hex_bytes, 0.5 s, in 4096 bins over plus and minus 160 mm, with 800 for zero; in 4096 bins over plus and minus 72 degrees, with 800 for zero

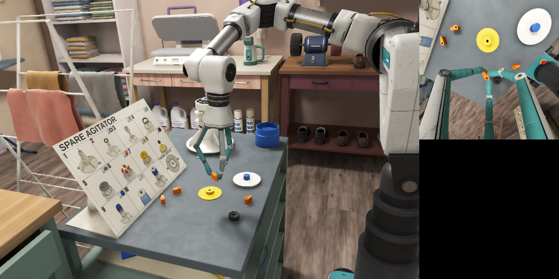R -9 473 824, -7 100 -7, 95 5 -30, 15, tips 0 -21 199, 1 1 198, -16 10 199. Base. Camera 586, -3 41 91, 100 7 0

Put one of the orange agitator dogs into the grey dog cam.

D1260C56B7F07F47B8FFF800800800800800800800800800800800800
